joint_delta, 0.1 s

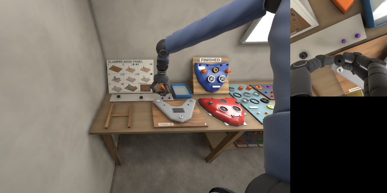R joints 128 31 -139 107 -55 22 -77, 762 -243 92, 0 -1 -100, -56 -83 0, 19, tips 0 -22 158, 15 20 160, -15 19 160. Torso joints 624. Base. Camera 141 -20 600, 76 -13 -64, -17 -99 0

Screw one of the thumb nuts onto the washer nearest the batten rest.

R521487475520529507279485t500506498i500494498m500494498 B500500500
